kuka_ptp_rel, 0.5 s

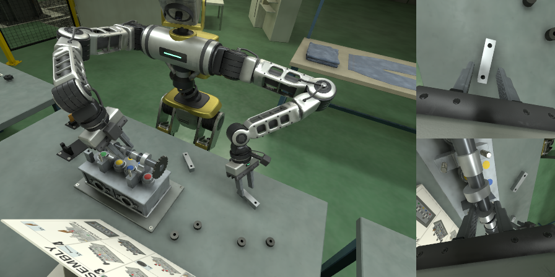R joints 101 0 -100 54 -53 86 144, 477 68 202, -27 26 -93, -96 0 28, 31. L joints 109 89 -135 131 -129 82 118, 309 419 49, 15 38 -91, 92 -38 -1, 41. Torso joints 413. Base. Camera 788 447 681, -68 -27 -68, -44 89 9

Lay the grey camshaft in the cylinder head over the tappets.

R: PTP_REL {A1 -2.59, A2 -0.31, A3 -1.25, A4 0.27, A5 -1.26, A6 -2.76, A7 0.11}
R: GRIP(0.7)
L: PTP_REL {A1 -0.01, A2 0.06, A3 -0.02, A4 -0.04, A5 -0.02, A6 -0.06, A7 -0.06}
